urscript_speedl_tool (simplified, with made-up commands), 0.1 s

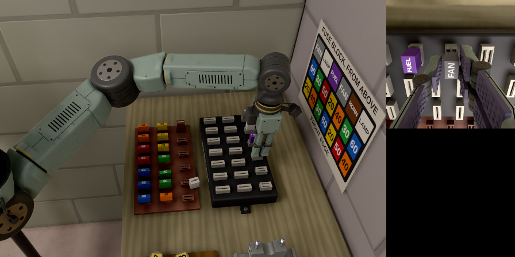R 181 735 630, 0 100 0, 10 0 -99, 22. Base. Camera 823, 0 73 69, 100 -1 0

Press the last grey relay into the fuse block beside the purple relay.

speedl(in_tool([-0.001, 0.014, -0.027, 0.00, 0.00, 0.00]), a=5)
rq_move(240)
set_base([0.000, 0.000, 0.00])
